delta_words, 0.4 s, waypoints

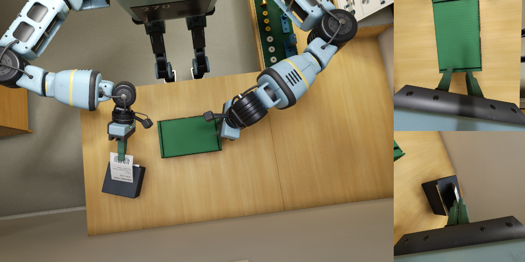R -249 809 22, -13 42 -90, -8 -91 -42, 0. L 70 817 118, -30 95 -10, 16 15 98, 32. Base. Camera 1827, 0 99 13, 100 0 0

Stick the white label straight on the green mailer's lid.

R right 18 up 21 away 11 ccw 16 open 1 L right 27 up 4 near 3 tipaway 2 cw 2 tipleft 3 B500500500
